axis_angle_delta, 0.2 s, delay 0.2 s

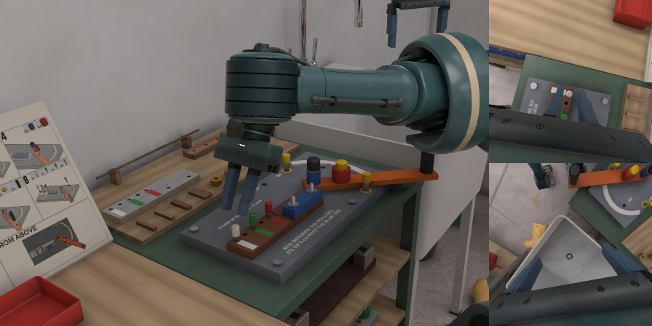R 480 1 264, 0 0 -100, 0 100 0, 110. L 178 511 88, -28 36 -89, 79 61 0, 25. Base. Camera -681 700 581, 88 -21 -42, -26 -97 -5

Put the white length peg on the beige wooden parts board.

right position: 0.0 0.0 0.0
left position: 0.1 0.2 -3.6; rotation: 0.48 -0.37 0.80 0.1
base: 0.0 0.0 0.0
